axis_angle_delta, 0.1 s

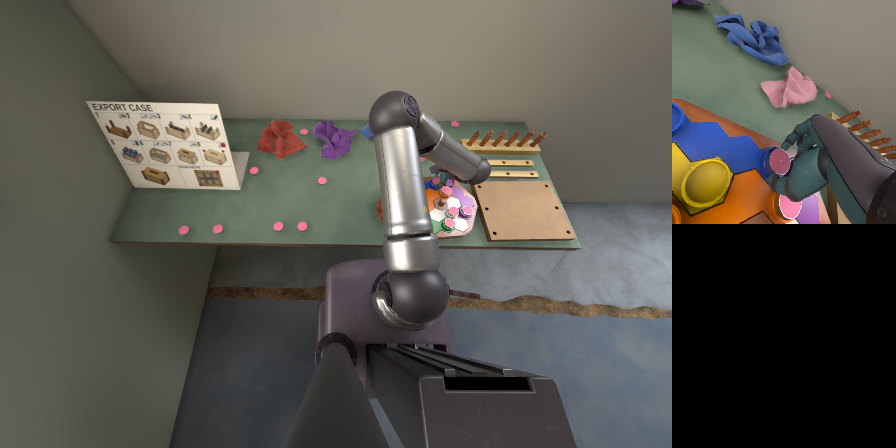R 524 -246 59, 0 0 -100, 99 -10 0, 24, tips 15 20 124, 15 73 125, 7 44 67, -10 42 59, -21 40 53. Base. Camera 2 154 798, 41 0 -91, 0 -100 0

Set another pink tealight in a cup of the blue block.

position: 0.0 0.0 0.0; gripper: 2.8; thumb: 0.0 -0.3 0.0; index: 0.0 0.3 0.0; middle: 0.0 0.0 0.0; ring: 0.0 0.0 0.0; little: 0.0 0.0 0.0
base: 0.0 0.0 0.0
